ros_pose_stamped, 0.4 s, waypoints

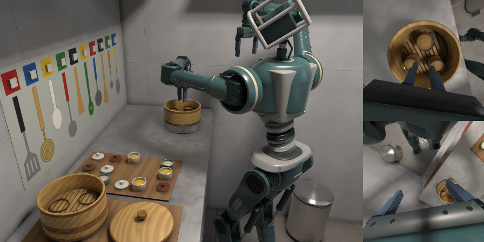R 277 -79 451, 0 0 -100, 0 100 0, 110. L 553 99 169, 0 0 -100, -99 -11 0, 30. Base. Camera -638 1001 711, 73 -55 -41, -60 -80 1
right_pose: {position: {x: 0.2774, y: -0.0791, z: 0.4505}, orientation: {x: -0.001, y: -1.000, z: -0.001, w: 0.001}}
right_gripper: {position: 0.1100}
left_pose: {position: {x: 0.5528, y: 0.0990, z: 0.1691}, orientation: {x: -0.745, y: 0.667, z: 0.001, w: 0.002}}
left_gripper: {position: 0.0301}
base: {forward: 0.0000, left: 0.0000, turn_left: 0.000}

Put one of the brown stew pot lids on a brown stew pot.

right_pose: {position: {x: 0.2773, y: -0.0789, z: 0.4506}, orientation: {x: -0.001, y: -1.000, z: 0.000, w: 0.001}}
left_pose: {position: {x: 0.5176, y: 0.2433, z: 0.1587}, orientation: {x: -0.745, y: 0.667, z: 0.002, w: 0.000}}
